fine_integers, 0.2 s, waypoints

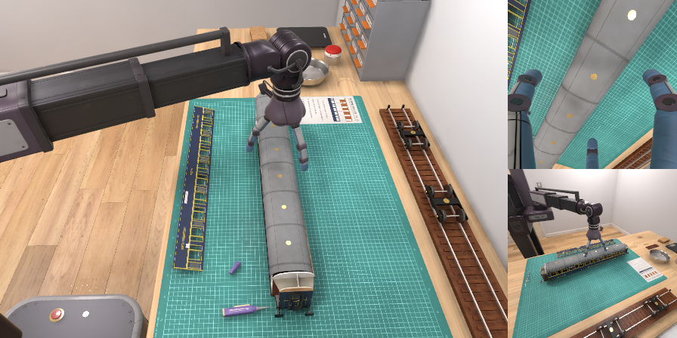R 337 -700 896, -1 -1 -100, 2 -100 1, 142, tips 0 -81 147, 71 41 147, -71 41 146. Camera -335 -613 1521, 69 -2 -72, -3 -100 0
33658,-70008,89609,31328,312,-127,14210,0,-8150,14677,7089,4068,14661,-7129,4111,14649

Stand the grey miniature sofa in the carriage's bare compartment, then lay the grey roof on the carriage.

33653,-70014,92098,31332,313,-119,14210,0,-8074,14702,7116,4028,14597,-7133,4127,14642
